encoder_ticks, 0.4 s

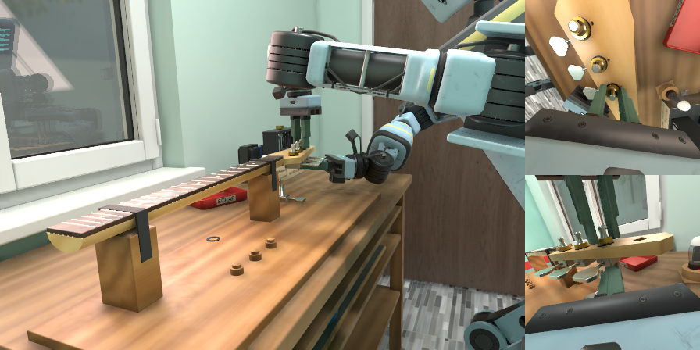R joints 112 30 -114 113 -49 -53 -57, 551 32 98, 71 70 10, 70 -72 1, 0. L joints 135 15 -92 81 101 -93 -42, 554 37 156, -1 -1 -100, 95 -32 0, 23. Torso joints 303. Base. Camera 8 975 286, 57 -80 -19, -82 -58 -5
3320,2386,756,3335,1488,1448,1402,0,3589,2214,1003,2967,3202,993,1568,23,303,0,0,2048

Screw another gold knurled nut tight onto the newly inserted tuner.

3318,2386,759,3335,1479,1443,1405,0,3575,2212,1022,2968,3185,979,1002,0,304,0,0,2048
